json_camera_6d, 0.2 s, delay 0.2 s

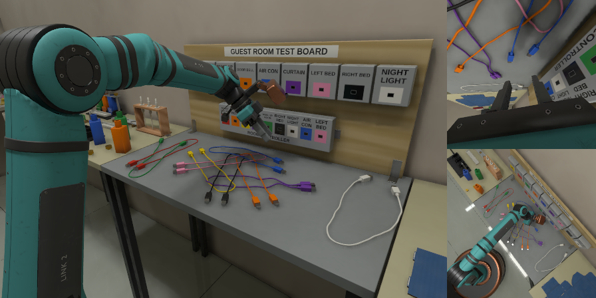R 145 -46 915, 65 75 15, 24 -39 89, 43. Camera 446, -5 -92 -39
{"arm": {"position": [0.145, -0.046, 0.915], "rotation": [-0.724, 0.537, 0.432, 0.242, -0.388, 0.889], "gripper": 0.043}}

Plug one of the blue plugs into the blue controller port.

{"arm": {"position": [0.171, -0.018, 0.978], "rotation": [-0.572, 0.597, 0.562, 0.414, -0.381, 0.827], "gripper": 0.043}}
